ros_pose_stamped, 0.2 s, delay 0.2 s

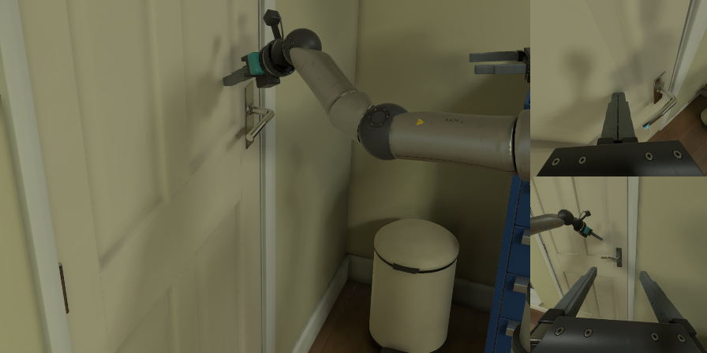R 247 -380 1141, 95 30 -7, 29 -95 -13, 80. L 684 -113 1143, 77 -33 -54, -52 -82 -24, 0. Camera 12 1342 1869, 33 -80 -51, -93 -38 -1
right_pose: {position: {x: 0.2468, y: -0.3802, z: 1.1407}, orientation: {x: -0.729, y: -0.061, z: -0.666, w: 0.148}}
right_gripper: {position: 0.0800}
left_pose: {position: {x: 0.6842, y: -0.1133, z: 1.1425}, orientation: {x: 0.827, y: -0.298, z: 0.477, w: 0.028}}
left_gripper: {position: 0.0000}

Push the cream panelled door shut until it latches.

right_pose: {position: {x: 0.2470, y: -0.3802, z: 1.1407}, orientation: {x: -0.729, y: -0.061, z: -0.666, w: 0.148}}
left_pose: {position: {x: 0.6298, y: -0.1117, z: 1.1407}, orientation: {x: 0.827, y: -0.297, z: 0.477, w: 0.028}}
left_gripper: {position: 0.0400}
